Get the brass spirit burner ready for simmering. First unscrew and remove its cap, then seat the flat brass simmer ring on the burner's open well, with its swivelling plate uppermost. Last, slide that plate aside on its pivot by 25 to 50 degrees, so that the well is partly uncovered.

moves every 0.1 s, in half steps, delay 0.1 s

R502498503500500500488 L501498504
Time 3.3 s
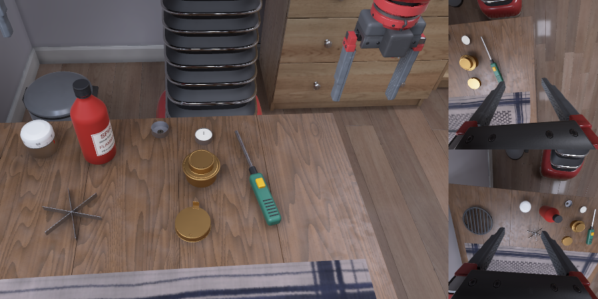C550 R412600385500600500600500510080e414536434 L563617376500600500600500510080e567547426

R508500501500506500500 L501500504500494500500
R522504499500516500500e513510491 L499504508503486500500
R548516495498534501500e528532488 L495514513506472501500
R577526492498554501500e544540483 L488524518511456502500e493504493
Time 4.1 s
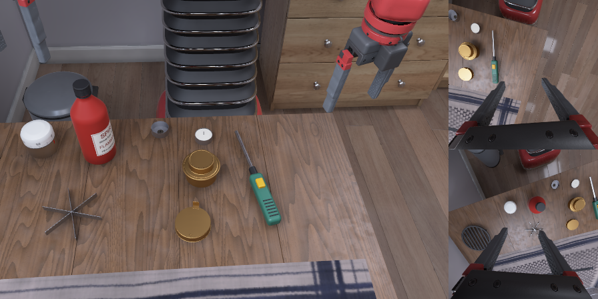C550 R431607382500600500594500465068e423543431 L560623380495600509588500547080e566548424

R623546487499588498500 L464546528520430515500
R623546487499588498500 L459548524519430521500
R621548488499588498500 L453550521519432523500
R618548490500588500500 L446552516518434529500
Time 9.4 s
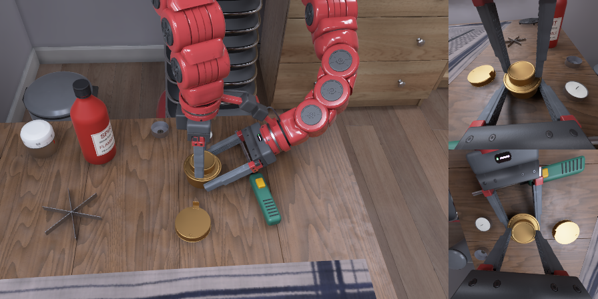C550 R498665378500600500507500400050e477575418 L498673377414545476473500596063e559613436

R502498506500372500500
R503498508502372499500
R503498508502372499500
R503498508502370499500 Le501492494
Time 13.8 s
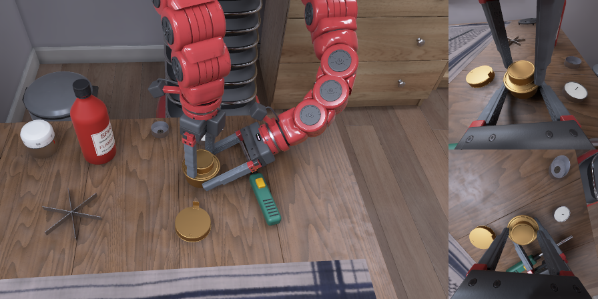C550 R498665378500600500552500586061e476575419 L497673378414545476473500596063e558613435

R500496503500608500500
R500496503500588500460
R500496503500556500460
R500498503500526500460
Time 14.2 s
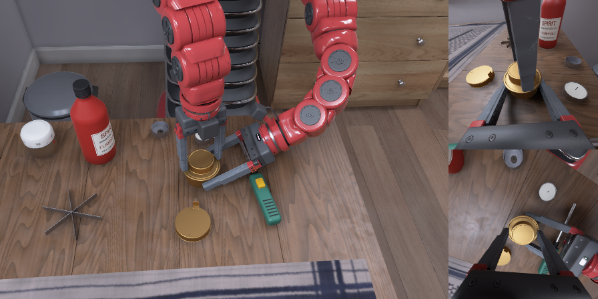C550 R498665378500600500591500541061e477575419 L497673378414545476473500596063e558613435

R500498503500508500460
R500498503500500500490
R500498503500500500490
R500498503500496500490
R500498503500476500500
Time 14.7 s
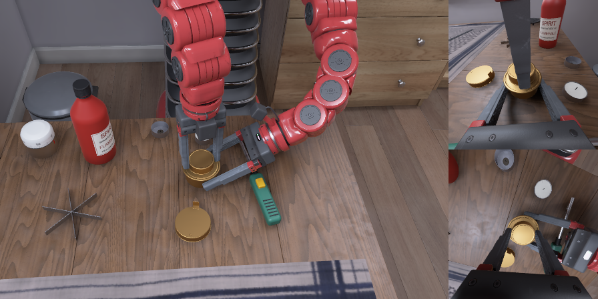C550 R498665378500600500594500535051e477575419 L497673378414545476473500596063e558613435

R500498503500450500500
R500498503500418500500
R500498503500396500500
R500498503500384500500
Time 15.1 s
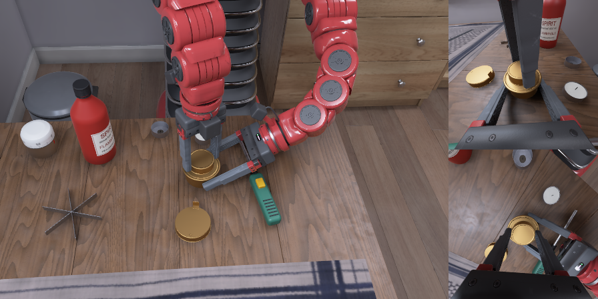C550 R498665378500600500578500562051e477575419 L497673378414545476473500596063e558613435

R500498503500380500500
R500498503500378500500
R500498503500376500500
R501498504500376500500
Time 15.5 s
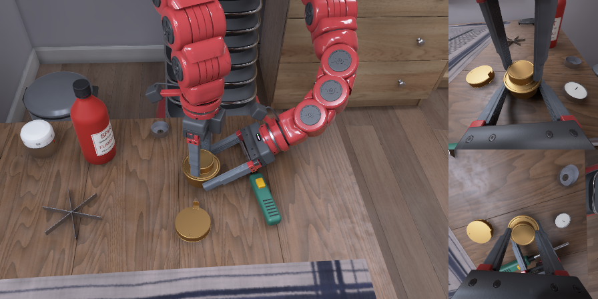C550 R498664378500600500519500598051e477575419 L497673378414545476473500596063e558613435

R501498504500376500500
R501498504500378500500
R501498504500378500500
R501496504502378499500
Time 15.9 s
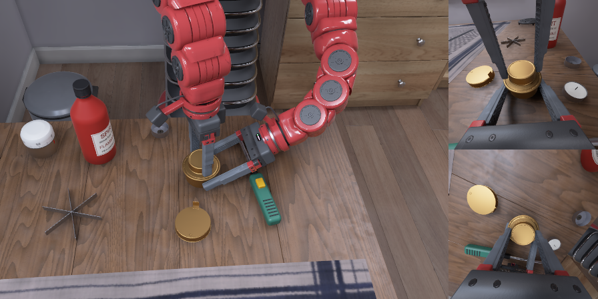C550 R498664378500600500450500586051e476575419 L497673378414545476473500596063e558613435

R501494504502376499500
R501492504500376500500
R501490504500378500500
R501490504500392500500
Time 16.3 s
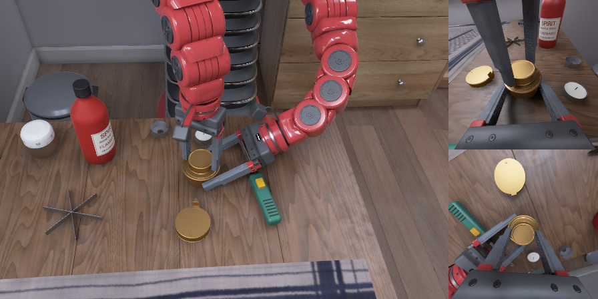C550 R498664378500600499405500531051e476575419 L497673378414545477474500597063e558613435

R501490504502412499500
R501494504500446500500
R501494504500472500500
hold
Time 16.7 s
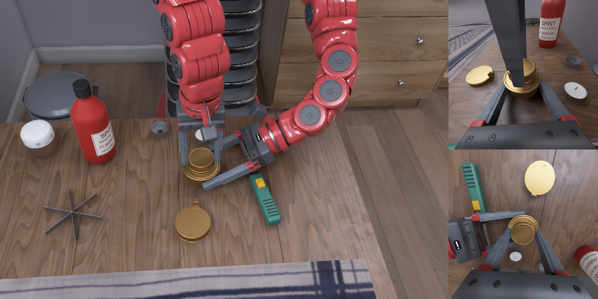C550 R498663378500600500401500484051e476574419 L497673378414545476474500596063e558613435

hold
hold
R499488506
R498480504500506500500
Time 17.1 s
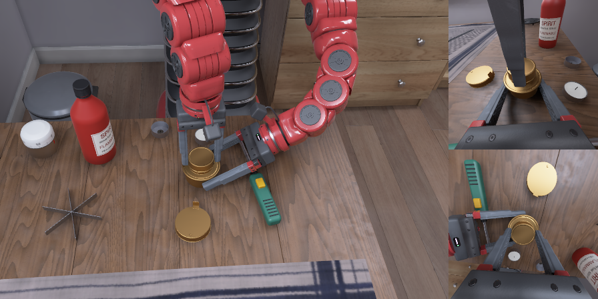C550 R498663378500600499402500482051e476574419 L497673378414545476474500596063e558613435

R491470501502524499500
R480468497502544499500
R471474494500564500500
R464486491500578500500
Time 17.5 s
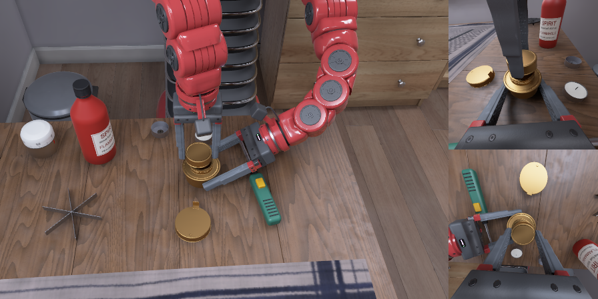C550 R496659378501600500400501497051e474572419 L497673378414545476473500596063e558613435

R461496491500588500500
R458500488500592500500
R458502488501592502500
R459502490501592502500
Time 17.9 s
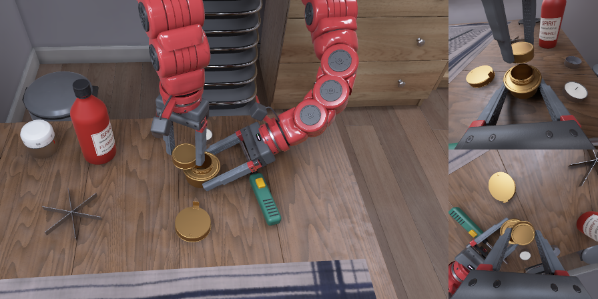C550 R490658376501600500411501546051e470570418 L497673378414545476473500596063e558613435

R459504490500592500500
R460504492498592501500
R460504489498590501500
R463506489498588501500
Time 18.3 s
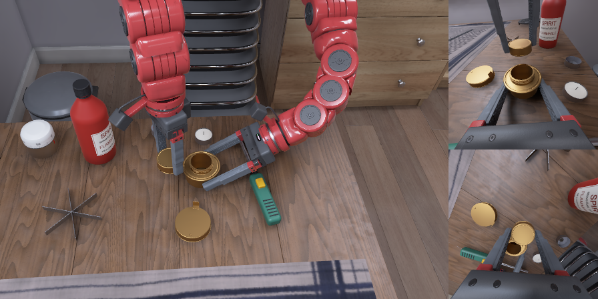C550 R482660373500600500448500586051e467569416 L497673378414545476473500596063e558613435

R464514491500584500500
R465520493500578500500
R468536493500570500500
R474550494498560501500
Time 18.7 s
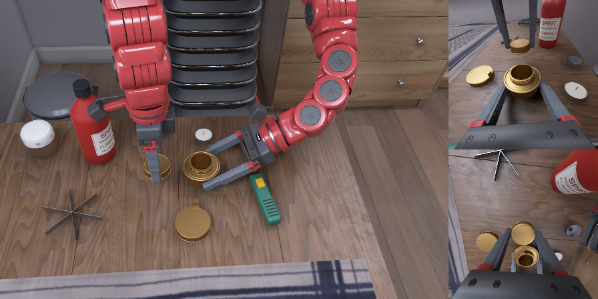C550 R476663372500600500495500600051e464569414 L497673378414545476473500596063e558613435

R485560496498538501500
R493556500498520501500
R497540502
R498524504500502500517
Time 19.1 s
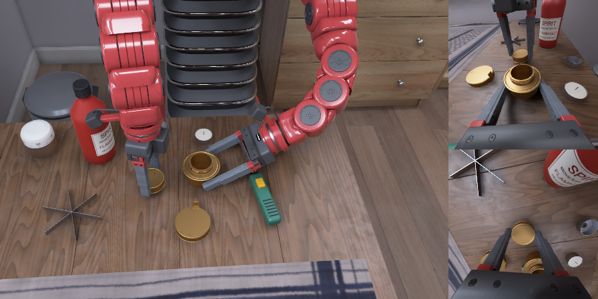C550 R474672371500600500517500599051e464578413 L497673378414545476473500596063e558613435

hold
hold
hold
hold
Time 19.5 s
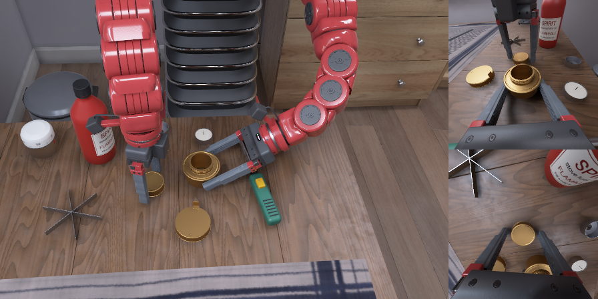C550 R473675370500600501517499598068e464583414 L497673378414545476473500596063e558613435

hold
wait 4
R502494506
R500494507
hold
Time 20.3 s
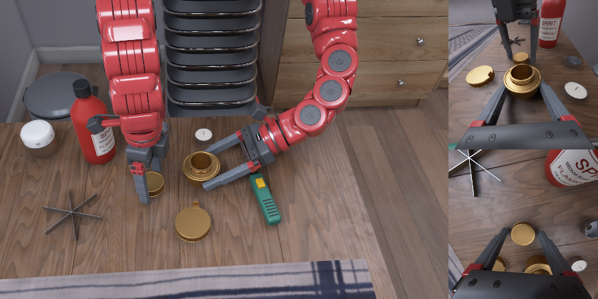C550 R474674371500600500517500598068e464582414 L497673378414545476473500596063e558613435

hold
hold
R501486502
R502474503
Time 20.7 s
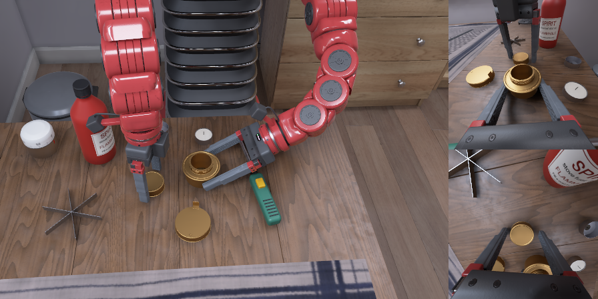C550 R473674371500600501517499598068e464581414 L497673378414545476473500596063e558613435

R503452500
R503432498499502498500
R508416497498506494500e489432498
R518406487496514488512
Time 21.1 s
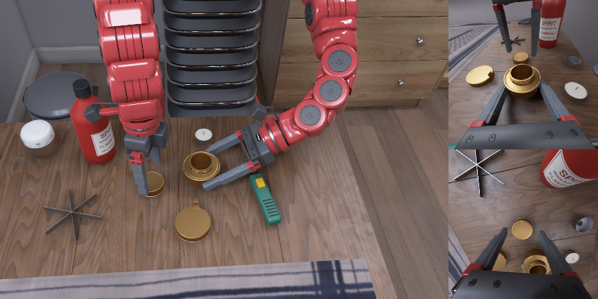C550 R474667371500600500518500598068e463574413 L497673378414545476473500596063e558613435

R535422473494530477500
R552446456490544465500
R566482444484556457500
R571512438480562455500
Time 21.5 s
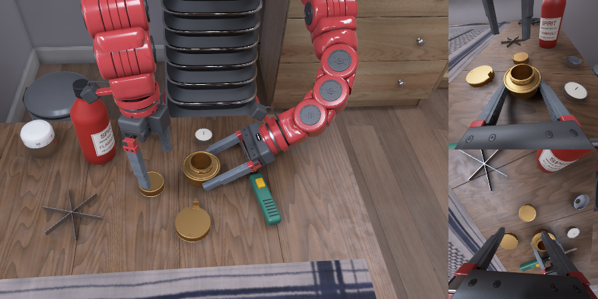C550 R480655365513599494536501593080e460563413 L497673378414545476473500596063e558613435

R565538437476562459500
R557556442475556464500
R542552456479542473500
R528540470483528483500
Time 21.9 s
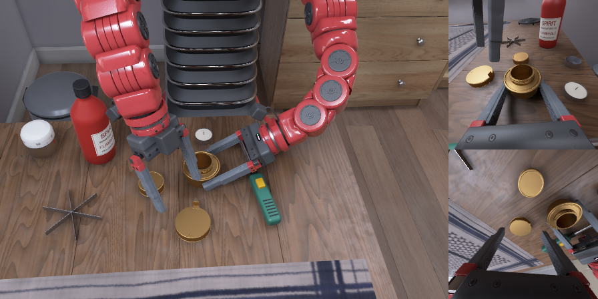C550 R491661355530592474565500576080e458570414 L497673378414545476473500596063e558613435

R514522485
hold
R500500500497502500500
hold
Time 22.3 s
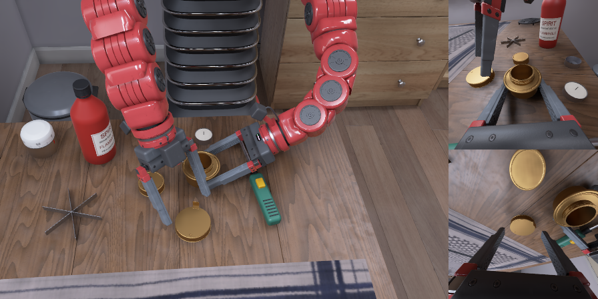C550 R493665352532589467572500570080e459577415 L497673378414545476473500596063e558613435

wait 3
R500496500
R502496499
hold
hold
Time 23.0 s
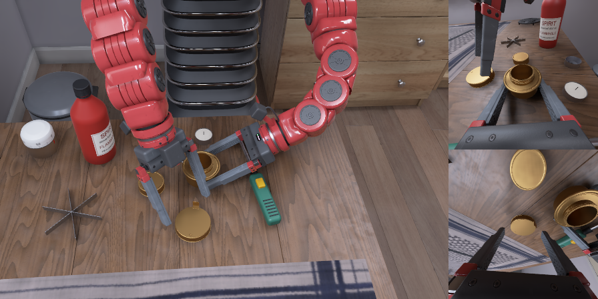C550 R493665351532589466572500569080e459577415 L497673378414545476473500596063e558613435

hold
R501502502499500498500
R503506498
R507516495
R510524493
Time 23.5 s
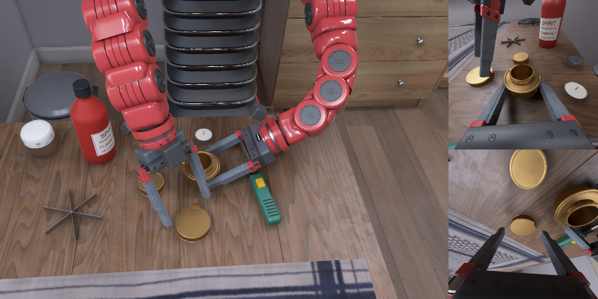C550 R493666351533588466572500569080e459578415 L497673378414545476473500596063e558613435

R513532494
R513532494
R509524491
R505518497
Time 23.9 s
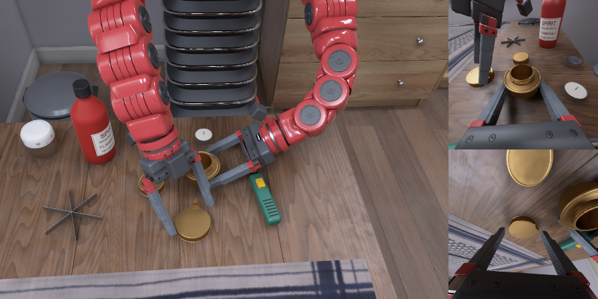C550 R495671349533588466572500570080e462586415 L497673378414545476473500596063e558613435

R500508500
hold
hold
R501496504500500500460
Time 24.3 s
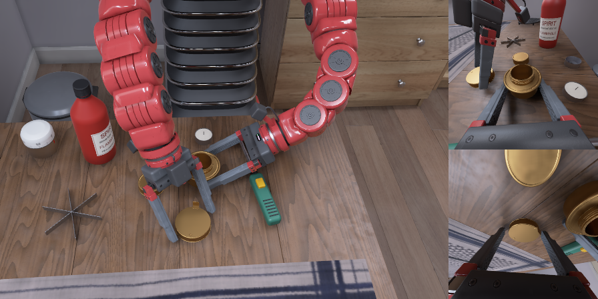C550 R496674348533588466572500570080e464593416 L497673378414545476473500596063e558613435

R501496504500500500460
R501496504500500500460
R499496506500500500460
R499494506500500500490
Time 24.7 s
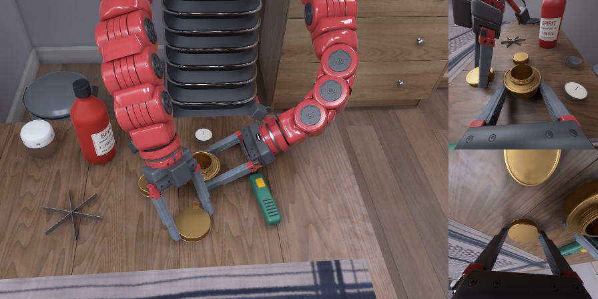C550 R496674348533588466572500570066e464593416 L497673378414545476473500596063e558613435

R499494506500500500490
R499494506498500501490
R499496506
hold
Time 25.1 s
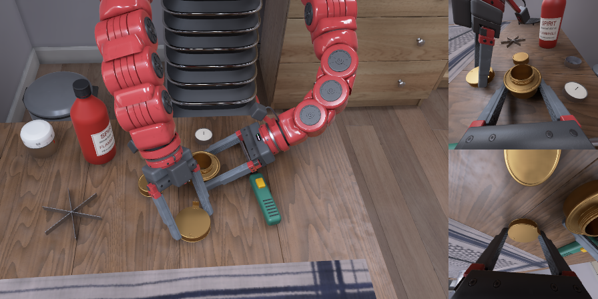C550 R496674348533588466572500570066e464593416 L497673378414545476473500596063e558613435

hold
hold
R501496504
hold
hold
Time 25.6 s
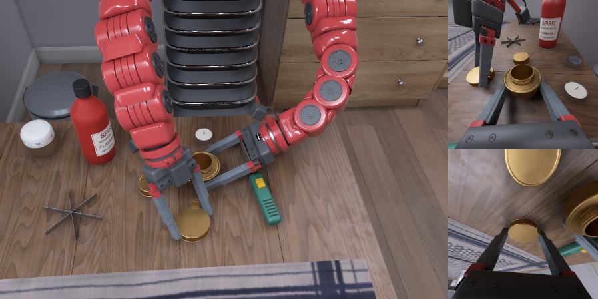C550 R496674348532588466572500570066e464592416 L497673378414545476473500596063e558613435

hold
hold
hold
R499496508
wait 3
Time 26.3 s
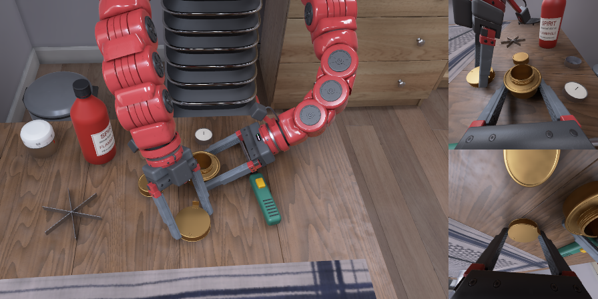C550 R496674348532588466572500570066e463591416 L497673378414545476473500596063e558613435

hold
R501484504500500497500
R501472504
R501446504
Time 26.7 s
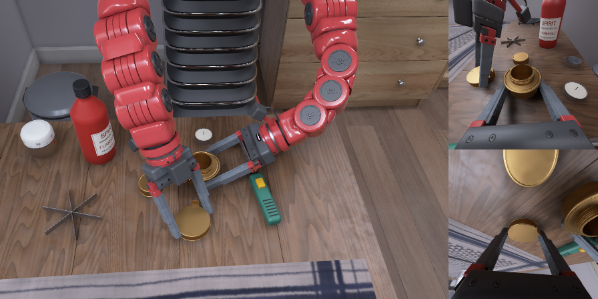C550 R496673348533588466572500570066e463591416 L497673378414545476473500596063e558613435

R503426508500496500500
R501418522500482500500
R504424537500464500500
R505446553502448499500
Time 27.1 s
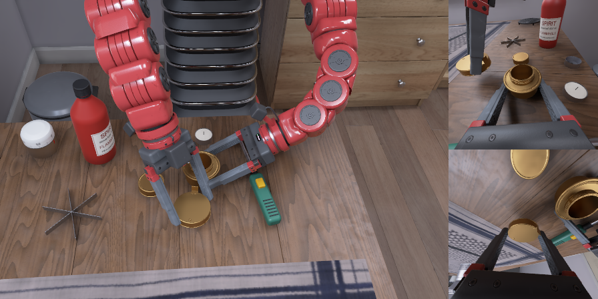C550 R496662350534588467569501573066e460579415 L497673378414545476473500596063e558613435

R511468564502438499500
R510488569502430499500
R509496572500426497500
R504502575500426497500
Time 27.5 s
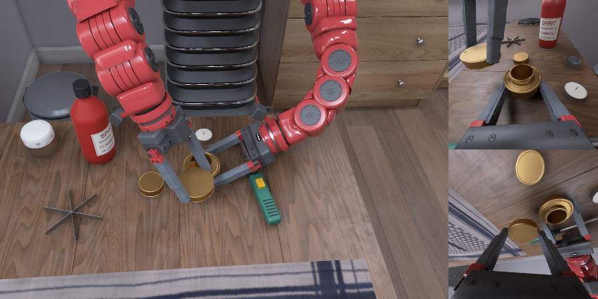C550 R497657360543588481539501592066e454579418 L497673378414545476473500596063e558613435

R504506578502426499500
R504508578502428499500
R502504569503432500500
R500504556501446502500
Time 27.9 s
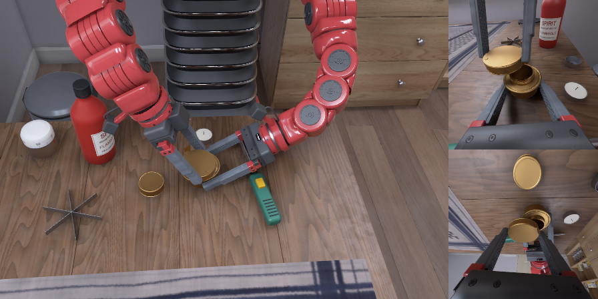C550 R498658372548588501498500600066e453586419 L497673378414545476473500596063e558613435

R501500539500462500500
R498498526
hold
hold
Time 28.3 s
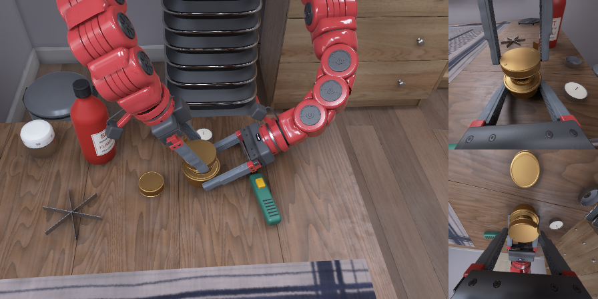C550 R498658378546588511477500597066e454586418 L497673378414545476473500596063e558613435

R500498503
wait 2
R501502502
R502508503500500503500
R504516502
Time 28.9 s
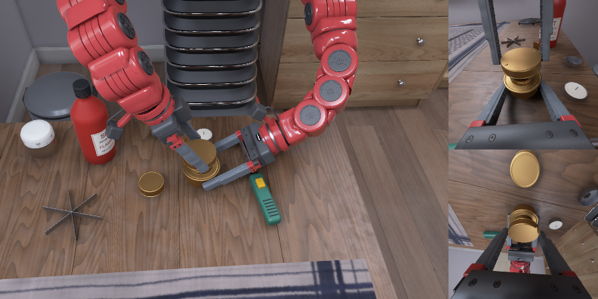C550 R498659378546588512476500597066e454586417 L497673378414545476473500596063e558613435

R505524504
R502526503498500501500
R503524505
R501516504
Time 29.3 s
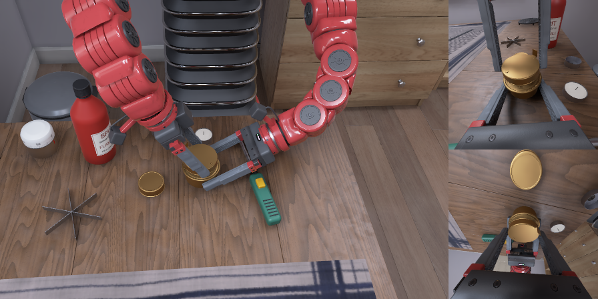C550 R499662378545588511476500597066e456587417 L497673378414545476473500596063e558613435

R501510504500500500510
hold
hold
hold
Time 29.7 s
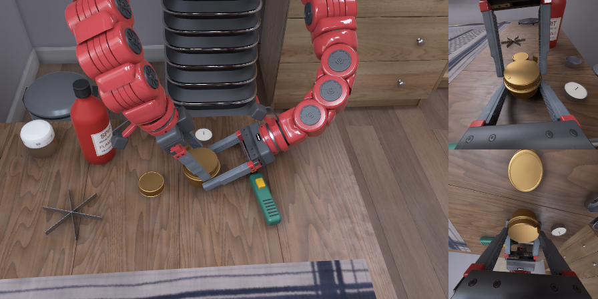C550 R499665378545588512476500597070e456588417 L497673378414545476473500596063e558613435

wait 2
R500496503
hold
R500492503
R500482503
R498466504498498501500e496478498
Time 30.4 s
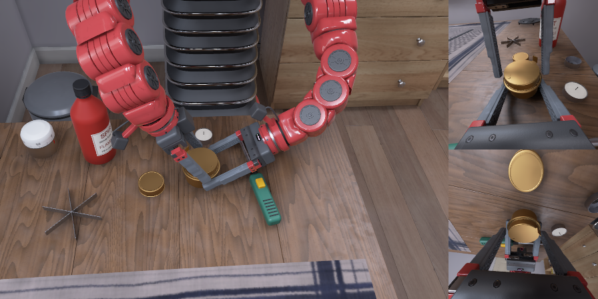C550 R499665378545588511476500597076e456588416 L497673378414545476473500596063e558613435

R496450508498494504500 Le504502502
R490450514496480512460
R484464519491462526460
R480484524485446535460
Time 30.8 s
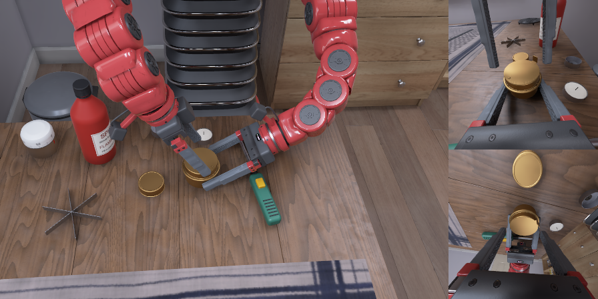C550 R498658378543590511473501596076e456583417 L497673378414545476473500596063e559613435

R475494523480436541500
R473500524476434542460
R472498520472434540500
R476500517473444531500
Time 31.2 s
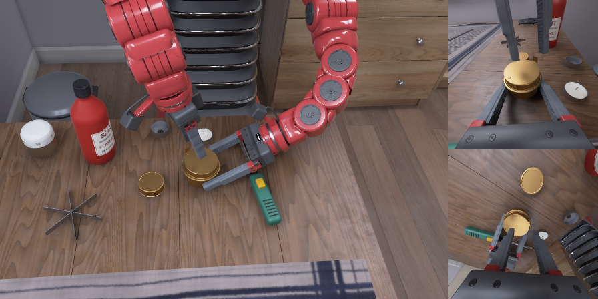C550 R494657382518598512442501581032e464572417 L497673378414545476473500596063e559613435

R481498511479458522500
R489498508486474512500
hold
R498498504497496502500
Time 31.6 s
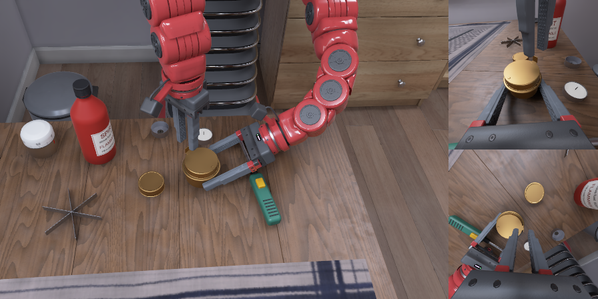C550 R491657383501600501421500562020e469565422 L497673378414545476473500596063e559613435

hold
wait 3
R501498502
R500498500
hold
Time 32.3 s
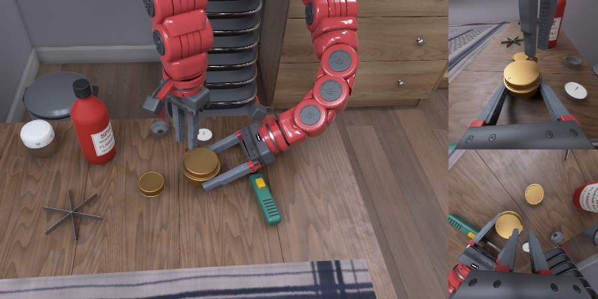C550 R491657384500600500420500561020e469565423 L497673378414545476473500596063e559613435

R500498500
hold
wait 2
R500500503500498500500
R500506503
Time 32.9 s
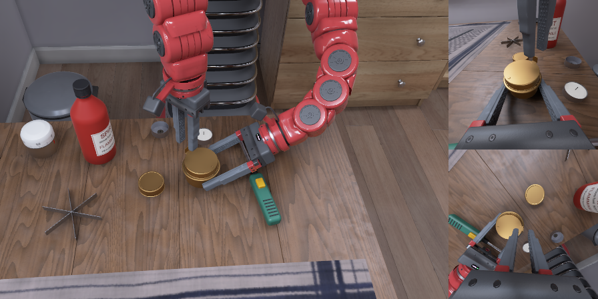C550 R491657383500600500420500560020e470565422 L497673378414545476473500596063e559613435

R500512503502498499500
R498518501502498499500
R498516501500496500500
R498512501
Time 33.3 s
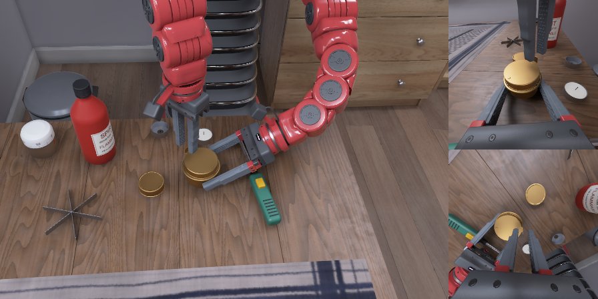C550 R491660383500600501420500559020e470566422 L497673378414545476473500596063e559613435

hold
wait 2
R501498502500500500480
hold
hold
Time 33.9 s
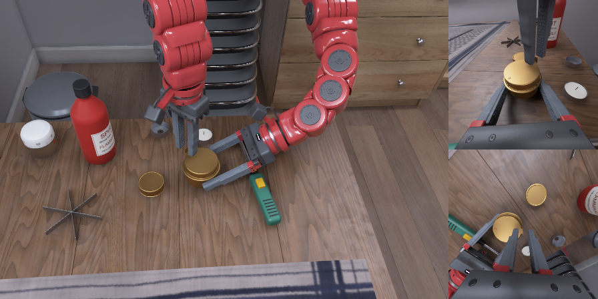C550 R491661383500600500419500558020e470568422 L497673378414545476473500596063e559613435

hold
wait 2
R498498501
R498500501
R497502500500496500500
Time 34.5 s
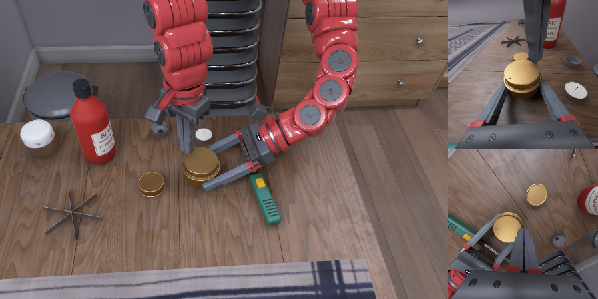C550 R491661383500600500419500558001e470568422 L497673378414545476473500596063e559613435

R495502496500488500500
R494502492500478500500
R490502485500466500500
R489502481500458500500
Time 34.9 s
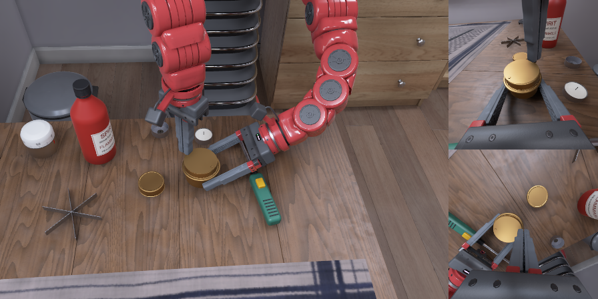C550 R490662382500600501415500553001e469568421 L497673378414545476473500596063e559613435

R489502481500454500500
R489502481500452500500
R492502479500452500500
R493502476500452500500
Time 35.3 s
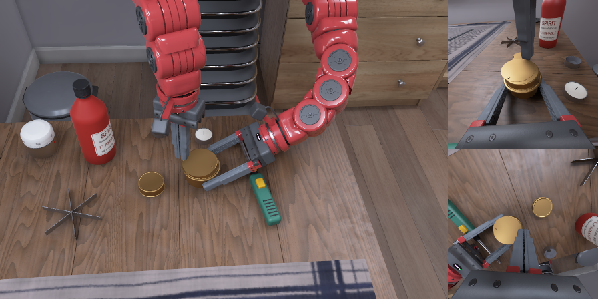C550 R488662379500600501405500531001e469571419 L497673378414545476473500596063e559613435

R495502476500452500500
R496502481500454500500
R498502484498462501500
R499502488498472501500
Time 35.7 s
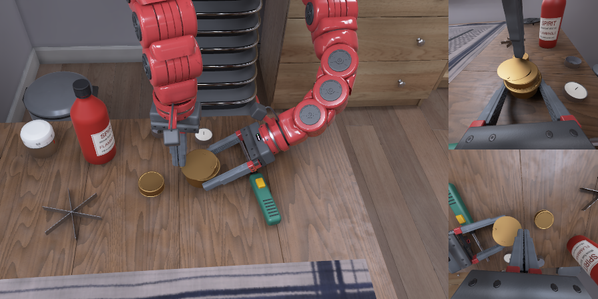C550 R488662374500600501400500503001e470574417 L497673378414545476473500596063e559613435

hold
hold
hold
hold
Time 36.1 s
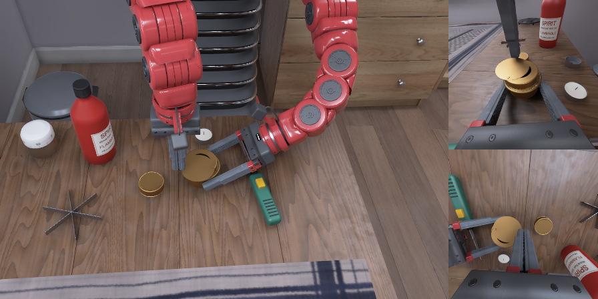C550 R488662372500600500400500491001e471575416 L497673378414545476473500596063e559613435

R498500504
R499496506
hold
R500496507
R500500507
